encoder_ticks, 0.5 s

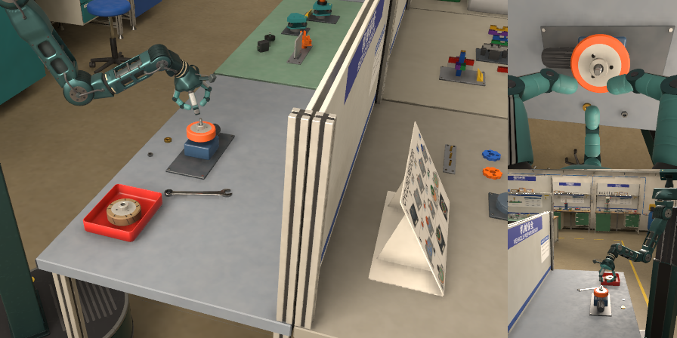R joints 16 17 99 21 -68 148, 566 -102 170, 22 -5 -97, -95 -24 -21, 37, tips 0 -27 137, 23 13 136, -23 13 136. Torso joints 829. Base. Camera -70 -1682 1059, 40 73 -55, 88 -47 2
2234,2240,3176,2288,1274,3738,37,0,-27,137,23,13,136,-23,13,136,829,0,0,2048

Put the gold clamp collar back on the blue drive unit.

2221,2047,3281,2441,1575,3536,38,0,-27,137,23,14,136,-23,14,136,829,0,0,2048
